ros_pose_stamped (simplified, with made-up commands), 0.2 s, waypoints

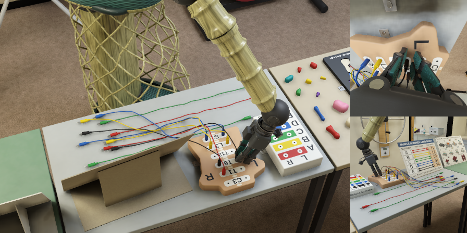R 763 -467 60, -31 -17 -94, 49 -87 0, 20. Camera 1133 -1498 1464, -35 57 -74, 86 50 -2
pose: {position: {x: 0.7634, y: -0.4668, z: 0.0598}, orientation: {x: 0.952, y: 0.248, z: -0.173, w: 0.047}}
gripper: {position: 0.0198}

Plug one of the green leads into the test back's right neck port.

pose: {position: {x: 0.7678, y: -0.4641, z: 0.0698}, orientation: {x: 0.951, y: 0.250, z: -0.178, w: 0.048}}
gripper: {position: 0.0199}
